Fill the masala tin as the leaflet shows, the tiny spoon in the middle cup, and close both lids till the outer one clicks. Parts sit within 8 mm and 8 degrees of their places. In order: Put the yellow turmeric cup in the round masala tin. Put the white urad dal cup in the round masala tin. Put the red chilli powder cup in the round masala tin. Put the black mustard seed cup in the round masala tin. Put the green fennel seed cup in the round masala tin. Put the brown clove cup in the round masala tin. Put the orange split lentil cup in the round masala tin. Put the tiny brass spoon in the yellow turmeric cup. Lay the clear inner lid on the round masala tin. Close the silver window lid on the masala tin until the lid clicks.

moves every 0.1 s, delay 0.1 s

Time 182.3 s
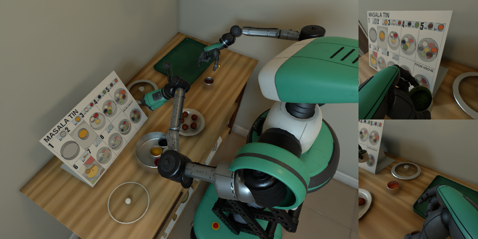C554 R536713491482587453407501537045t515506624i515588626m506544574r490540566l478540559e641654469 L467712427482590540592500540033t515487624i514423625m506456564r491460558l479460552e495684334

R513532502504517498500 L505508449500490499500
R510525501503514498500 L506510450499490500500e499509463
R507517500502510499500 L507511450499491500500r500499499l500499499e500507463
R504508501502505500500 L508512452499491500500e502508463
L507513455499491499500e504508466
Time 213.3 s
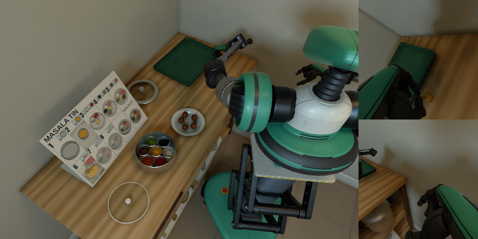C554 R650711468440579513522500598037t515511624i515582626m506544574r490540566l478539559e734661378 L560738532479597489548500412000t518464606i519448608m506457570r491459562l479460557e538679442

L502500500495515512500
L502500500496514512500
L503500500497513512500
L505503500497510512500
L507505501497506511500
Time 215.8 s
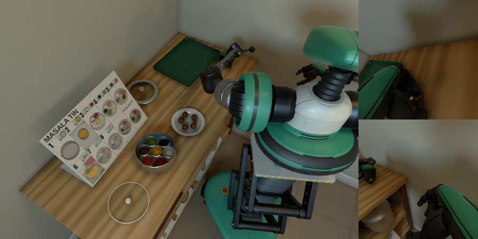C554 R650711468440579513522500598037t515511624i515582626m506544574r490540566l478539559e734661378 L574749534501600499517499401007t518469607i518437608m506457574r490459565l478460559e535684438

L499491499501500499500
L496483499501500497500
L489483498501500492500
L482487497502500487500
L481492496502500487500
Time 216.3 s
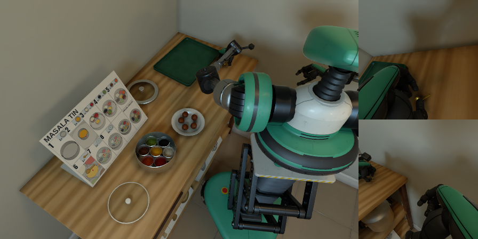C554 R651711468440579513522500598037t515511624i515582626m506544574r490540566l478539559e734661378 L572744534506600501517500402008t518469607i518436608m506457574r490459566l479461560e529683437

L486494497502500490500
L493497498501500494500
hold
hold
hold
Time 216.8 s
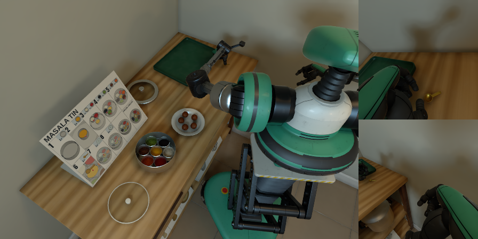C554 R650711468440579513522500598037t515511624i515582626m506544574r490540566l478539559e734661378 L567741533521598503517500402008t518469607i518436608m506457574r490459566l479461560e520684432

L506503501500501504500
L512506502499502507500
L519508504498502510500
L521510505498503513500
L518510503499503511500
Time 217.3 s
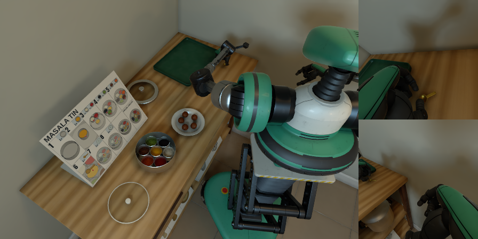C554 R650711468440579513522500598037t515511624i515582626m506544574r490540566l478539559e734661378 L571743534512599501515500401008t518469607i518436608m506457574r490459566l479461560e526684435

L512508502500502508500
L506508501
L502509500500500501500e506499502
L499510500e503500501
L500508500e503501501
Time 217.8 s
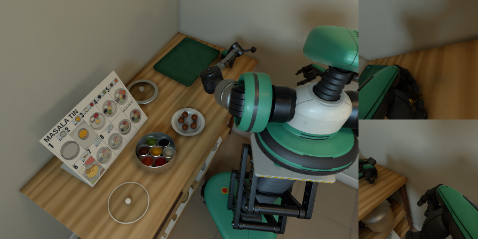C554 R650711468440579513522500598037t515511624i515582626m506544574r490540566l478539559e734661378 L576749535500600500512500401008t518469607i518436608m506457574r490459566l479461560e535684438

L501505499
hold
Lt500501500
L500502500
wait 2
L500503499
L500504499
Li499499501
Lt500501501
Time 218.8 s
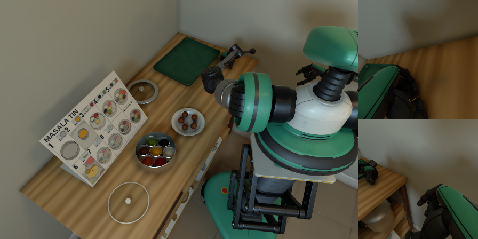C554 R650711468440579513522500598037t515511624i515582626m506544574r490540566l478539559e734661378 L576751535500600501512501401008t518469606i518437607m506457574r490459566l479461560e536684439

L500504500
Li499499502
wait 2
L500502500t500501501
L499500500
Li499498502
L499502501
Lt500497500i500502501
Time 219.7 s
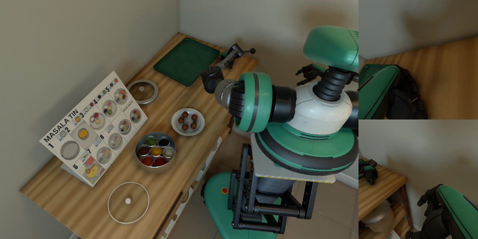C554 R650711468440579513522500598037t515511624i515582626m506544574r490540566l478539559e734661378 L576750535500600500512500401009t517471607i518437608m506457574r490459566l479461560e536684439

Lt500495500i500505500
Li501505500
L500502499t500496500i501505500
Lt500498500i500505500
Lt500498500i500505500
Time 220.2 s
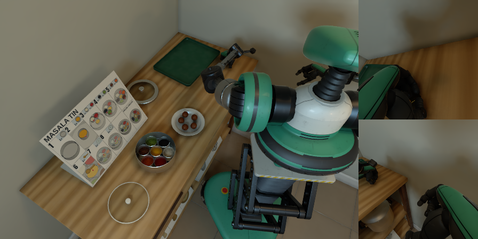C554 R650711468440579513522500598037t515511624i515582626m506544574r490540566l478539559e734661378 L576751535500600500512500401001t517465607i519443608m506457574r490459566l479461560e536684439

Lt500498500i500505500
Lt500497500
Lt500499500i500500501
Lt500500499i500501499m500500499r500500499l500500499
Lm500500498r500500498l500500498
Lt500499499i500503499r500500497
Lm500500498l500499498
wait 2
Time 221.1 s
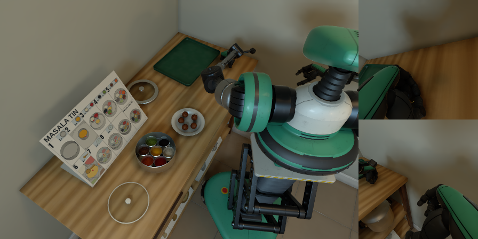C554 R650711468440579513522500598037t515511624i515582626m506544574r490540566l478539559e734661378 L576751535500600500512500401000t517464606i519447608m507457571r490459563l478461557e536684439

L500490498m500500499r500500499
L500478496500502500500
L500471488500508498500
L501473477499515496500
L501478471499518496500
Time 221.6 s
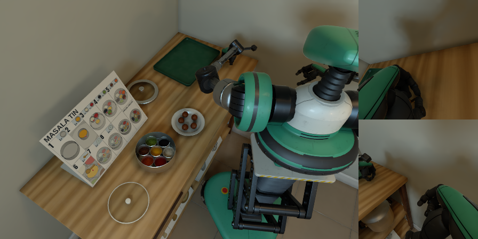C554 R651711468440579513522500598037t515511624i515582626m506544574r490540566l478539559e734661378 L576742532502600500505500400000t517464606i519447608m507457570r490459562l478460557e530683438

L502481470499519495500
L502484470499519495500
L502484471498519495500
L502485470498519495500e475490487
L502486470498519495500e477489487
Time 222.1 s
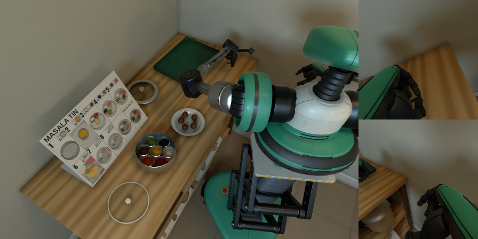C554 R650711468440579513522500598037t515511624i515582626m506544574r490540566l478539559e734661378 L578732516509600497471500404000t517464606i519447608m507457570r490459562l478460557e513681429

L502487469497519495500
L503488469497519496500
L503490469497519496500
L502490469496519496500
L502491468496519496500
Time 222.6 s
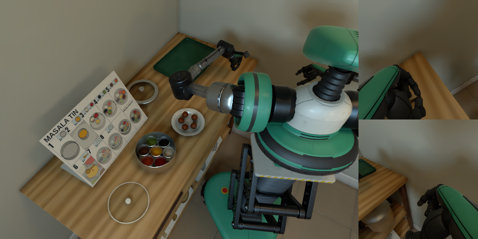C554 R650711468440579513522500598037t515511624i515582626m506544574r490540566l478539559e734661378 L579726499514598489440500420000t517464606i519447608m507457570r490459562l478460557e502676422

L503492468496519496500
L503494468496519496500
L503495468496519497500
L504496467495519497500
L504496468495519497500
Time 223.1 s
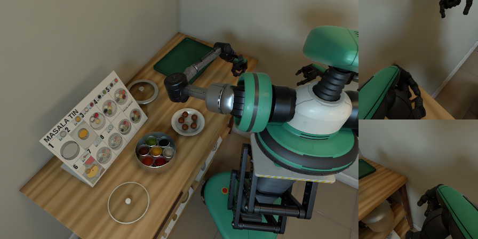C554 R650711468440579513522500598037t515511624i515582626m506544574r490540566l478539559e734661378 L580722482514597478416500445000t517464606i519447608m507457570r490459562l478460557e497674418

L503497468495518498500
L503499470495517498500
L503500475496514499500
L502500482497511499500
L501499490
